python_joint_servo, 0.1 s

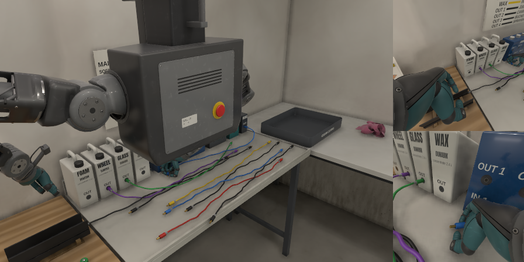R joints 43 54 -98 77 -2 5 99, 457 -272 -4, -10 39 -91, 97 25 0, 13, tips 18 27 106, 17 66 108, 6 44 74, -10 40 68. L joints 1 111 -46 140 42 -12 79, 300 285 256, -20 -41 -89, -98 10 17, 10, tips 17 -29 106, 18 -65 108, 7 -44 74, -10 -40 66. Torso joints 546. Base. Camera -589 479 789, 68 -62 -39, -69 -73 -3
right.servo_j([0.755, 0.949, -1.702, 1.349, -0.036, 0.091, 1.734])
right.gripper.move(0.013)
right.move_thumb(0.018, 0.027, 0.106)
right.move_index(0.017, 0.066, 0.108)
right.move_middle(0.006, 0.044, 0.074)
right.move_ring(-0.010, 0.040, 0.068)
left.servo_j([0.013, 1.939, -0.800, 2.448, 0.725, -0.204, 1.373])
left.gripper.move(0.010)
left.move_thumb(0.017, -0.029, 0.106)
left.move_index(0.018, -0.065, 0.108)
left.move_middle(0.007, -0.044, 0.074)
left.move_ring(-0.010, -0.040, 0.066)
torso.move(0.546)
base.move(0.000, 0.000, 0.000)

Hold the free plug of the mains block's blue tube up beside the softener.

right.servo_j([0.759, 0.931, -1.717, 1.320, -0.033, 0.103, 1.739])
right.gripper.move(0.010)
right.move_thumb(0.017, 0.032, 0.106)
right.move_index(0.017, 0.066, 0.109)
right.move_ring(-0.010, 0.040, 0.067)
left.servo_j([0.011, 1.944, -0.797, 2.448, 0.729, -0.201, 1.372])
